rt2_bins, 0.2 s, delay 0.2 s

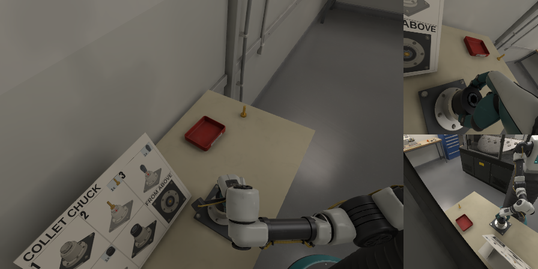R 546 -268 95, 0 1 -100, 8 -100 -1, 52, tips 16 14 125, 23 81 125, 6 80 125, -10 40 62, -21 40 56. Base. Camera 606 73 815, 1 -65 -76, -100 3 -3

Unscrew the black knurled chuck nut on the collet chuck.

0 128 128 128 128 127 213 159 126 125 129 128 130 128 129 131 129 128 128 127 128 128 127 128 128 128
